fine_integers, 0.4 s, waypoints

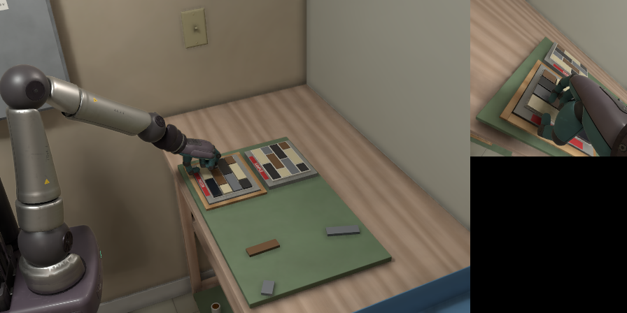R 465 271 38, 9 5 -99, 98 17 10, 12, tips 18 28 107, 18 65 108, 7 45 63, -10 42 56, -22 42 51. Base. Camera 344 -1052 969, 13 82 -56, 98 -20 -7
46533,27137,3824,19989,23679,1502,1234,1783,2754,10688,1765,6481,10812,659,4494,6258,-1036,4198,5636,-2208,4228,5120,0,0,0

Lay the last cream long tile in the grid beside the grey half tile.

45997,23419,10314,19975,23691,1506,2007,1681,2237,10686,1660,7101,10808,659,4278,7147,-1032,4088,6226,-2159,4000,5590,-50,36,0
